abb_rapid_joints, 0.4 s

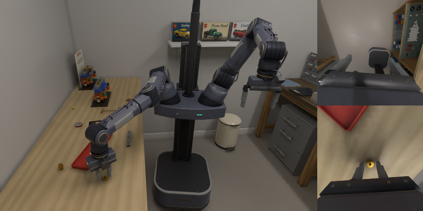R joints 4 86 -90 31 71 82 106, 654 -403 26, -1 0 -100, -64 76 0, 36. L joints -8 22 0 78 -20 83 10, 495 238 321, 0 0 -100, 0 -100 0, 110. Torso joints 572. Base. Camera 1243 -130 697, -88 -6 -47, -7 100 1
T_ROB_R: MoveAbsJ [3.8,86.2,-89.6,31.0,71.1,81.7,105.7], vmax, fine, tool0;
T_ROB_R: g_MoveTo 35.8;
T_ROB_L: MoveAbsJ [-7.5,22.2,-0.2,77.7,-19.9,83.1,10.2], vmax, fine, tool0;
T_ROB_L: g_MoveTo 110.0;
Set_torso [572.1];
Set_base [0.0,0.0,0.0];

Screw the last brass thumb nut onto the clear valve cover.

T_ROB_R: MoveAbsJ [4.3,87.0,-89.0,30.8,71.1,80.8,105.8], vmax, fine, tool0;
T_ROB_R: g_MoveTo 30.8;
